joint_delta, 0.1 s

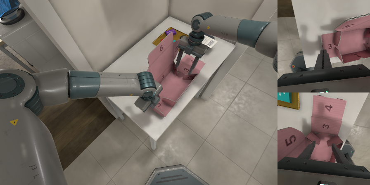R joints 93 15 -115 48 -58 77 -105, 753 -143 884, -15 17 -97, -75 -66 0, 73. L joints 104 25 -121 111 -92 55 -53, 561 73 883, 10 -11 -99, 66 -74 15, 3. Torso joints 698. Base. Camera 288 115 1539, 48 2 -88, -14 -99 -10

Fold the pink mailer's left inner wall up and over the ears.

R496497500490500503493501 L486490487489512512489497 T498 B500500500
